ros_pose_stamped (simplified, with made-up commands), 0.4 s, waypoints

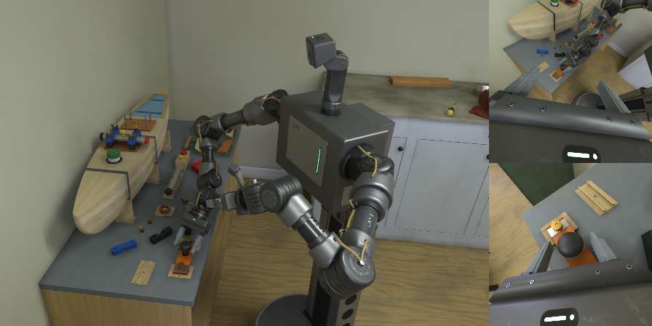R 487 -225 64, 64 39 -66, 52 -86 0, 72. L 457 85 488, 0 -82 -57, -100 1 -3, 110. Base. Camera 938 1053 1273, -41 -75 -52, -89 46 4
right_pose: {position: {x: 0.4865, y: -0.2246, z: 0.0644}, orientation: {x: -0.877, y: -0.244, z: -0.398, w: 0.113}}
right_gripper: {position: 0.0718}
left_pose: {position: {x: 0.4568, y: 0.0855, z: 0.4876}, orientation: {x: 0.617, y: -0.634, z: 0.335, w: 0.323}}
left_gripper: {position: 0.1100}
base: {forward: 0.0000, left: 0.0000, turn_left: 0.000}

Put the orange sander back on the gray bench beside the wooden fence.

right_pose: {position: {x: 0.4682, y: -0.2361, z: 0.1101}, orientation: {x: -0.880, y: -0.245, z: -0.392, w: 0.112}}
right_gripper: {position: 0.1098}
left_pose: {position: {x: 0.4567, y: 0.0855, z: 0.4877}, orientation: {x: 0.618, y: -0.634, z: 0.335, w: 0.323}}
